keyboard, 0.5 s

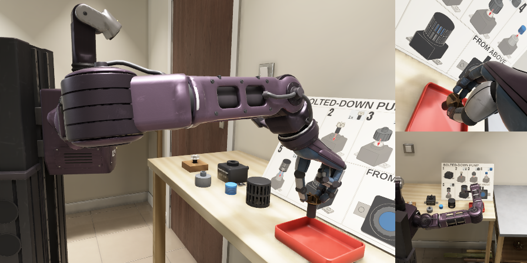R 218 187 466, -1 100 1, 97 1 23, 22, tips 13 19 104, 20 53 105, 5 54 105, -8 34 48, -18 34 44. Base. Camera 1128, 0 16 99, 100 -3 0

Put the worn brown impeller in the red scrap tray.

> d6 f11 s17 e1 x15
